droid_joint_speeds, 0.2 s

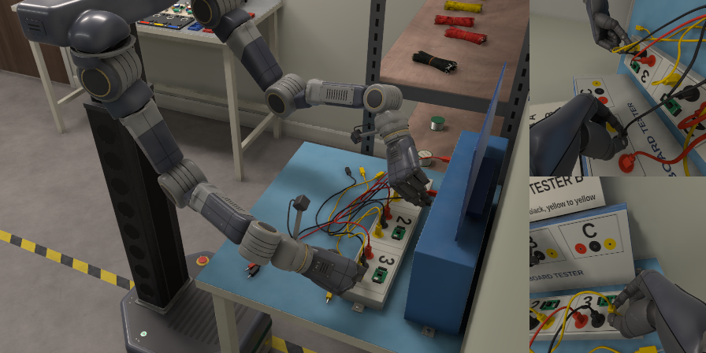R joints -8 27 36 70 37 -61 -8, 625 -186 61, 22 71 -67, 97 -26 4, 1, tips 15 36 124, 16 57 126, 6 45 62, -10 43 56, -22 42 51. L joints -10 50 -8 53 31 -59 -92, 706 0 137, 66 9 -74, -4 100 9, 1, tips 15 -36 125, 16 -58 126, 7 -45 63, -10 -43 56, -22 -42 51. Torso joints 612. Base. Camera 850 -964 896, -39 70 -59, 89 45 -5

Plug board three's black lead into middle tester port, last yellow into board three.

[0.00, -0.02, 0.00, -0.05, 0.03, 0.05, -0.05, 1.00, 0.000, 0.000, 0.000, 0.000, 0.000, 0.000, 0.000, 0.000, 0.000, 0.000, 0.000, 0.000, 0.000, 0.000, 0.000, 0.00, 0.08, 0.01, -0.15, 0.03, 0.05, -0.05, 0.99, 0.000, 0.000, 0.000, 0.000, 0.000, 0.000, 0.000, 0.000, 0.000, 0.000, 0.000, 0.000, 0.000, 0.000, 0.000, 0.000, 0.000, 0.000, 0.00]
